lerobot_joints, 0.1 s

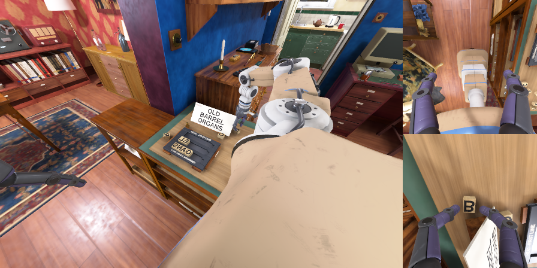R joints 86 91 -110 63 -68 11 -11, 189 -703 65, 0 1 -100, 25 97 1, 38, tips 0 -28 146, 0 27 147. L joints 132 -5 -103 84 -78 43 -91, 346 30 339, 0 0 -100, 0 -100 0, 126, tips 0 75 146, 0 -74 147. Torso joints 538. Base. Head -58 45. Camera 61 -74 610, 37 -60 -71, -85 -53 0
{"right_j1.pos": 86.4, "right_j2.pos": 90.9, "right_j3.pos": -110.3, "right_j4.pos": 63.0, "right_j5.pos": -67.6, "right_j6.pos": 11.3, "right_j7.pos": -11.2, "right_grip.pos": 30, "right_thumb_x.pos": 0.0, "right_thumb_y.pos": -27.6, "right_thumb_z.pos": 146.2, "right_index_x.pos": 0.0, "right_index_y.pos": 26.5, "right_index_z.pos": 146.8, "left_j1.pos": 132.3, "left_j2.pos": -5.3, "left_j3.pos": -102.9, "left_j4.pos": 83.8, "left_j5.pos": -77.8, "left_j6.pos": 42.9, "left_j7.pos": -91.0, "left_grip.pos": 100, "left_thumb_x.pos": 0.0, "left_thumb_y.pos": 74.6, "left_thumb_z.pos": 146.0, "left_index_x.pos": 0.0, "left_index_y.pos": -74.1, "left_index_z.pos": 146.5, "t1.pos": 538.4, "forward.pos": 0.0, "left.pos": 0.0, "turn_left.pos": 0.0, "pan.pos": -58.1, "tilt.pos": 45.1}

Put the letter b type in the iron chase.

{"right_j1.pos": 85.2, "right_j2.pos": 90.3, "right_j3.pos": -111.3, "right_j4.pos": 62.7, "right_j5.pos": -65.3, "right_j6.pos": 11.9, "right_j7.pos": -10.4, "right_grip.pos": 30, "right_thumb_x.pos": 0.0, "right_thumb_y.pos": -28.0, "right_thumb_z.pos": 146.4, "right_index_x.pos": 0.0, "right_index_y.pos": 26.9, "right_index_z.pos": 146.9, "left_j1.pos": 132.4, "left_j2.pos": -5.3, "left_j3.pos": -102.8, "left_j4.pos": 83.9, "left_j5.pos": -77.8, "left_j6.pos": 42.9, "left_j7.pos": -90.9, "left_grip.pos": 100, "left_thumb_x.pos": 0.0, "left_thumb_y.pos": 74.6, "left_thumb_z.pos": 146.0, "left_index_x.pos": 0.0, "left_index_y.pos": -74.1, "left_index_z.pos": 146.5, "t1.pos": 538.4, "forward.pos": -0.1, "left.pos": 0.0, "turn_left.pos": 0.0, "pan.pos": -58.1, "tilt.pos": 45.1}
